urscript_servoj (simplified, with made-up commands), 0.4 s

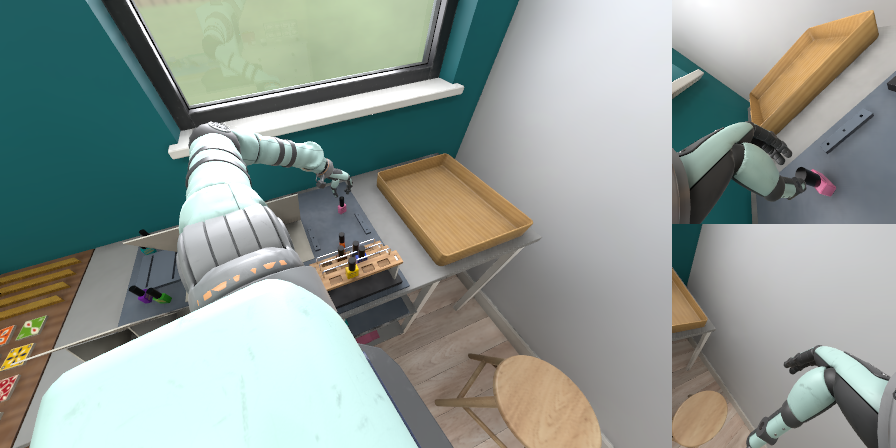R joints 117 73 -75 100 -120 102 -158, 494 -199 558, 0 0 -100, 100 0 0, 81, tips 13 -10 103, 18 89 104, 3 90 105. L joints -3 89 -27 78 134 -28 -36, 369 613 114, 0 0 -100, -100 8 0, 30, tips 13 -18 105, 18 -60 106, 3 -61 106. Torso joints 308. Base. Head 60 48. Camera 64 70 674, 29 58 -76, 86 -50 -5
right: servoj([2.0404, 1.2699, -1.3148, 1.7380, -2.0995, 1.7815, -2.7536])
right: rq_move(0)
right: set_thumb([0.013, -0.010, 0.103])
right: set_index([0.018, 0.089, 0.104])
right: set_middle([0.003, 0.090, 0.105])
left: servoj([-0.0553, 1.5535, -0.4742, 1.3563, 2.3323, -0.4934, -0.6284])
left: rq_move(161)
left: set_thumb([0.013, -0.018, 0.105])
left: set_index([0.018, -0.060, 0.106])
left: set_middle([0.003, -0.061, 0.106])
set_torso([0.308])
set_base([0.000, 0.000, 0.0000])
set_head([1.0453, 0.8369])

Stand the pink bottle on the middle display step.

left: servoj([-0.0163, 1.4662, -0.4980, 1.2883, 2.2860, -0.4960, -0.6487])
left: rq_move(160)
set_head([1.0433, 0.8360])
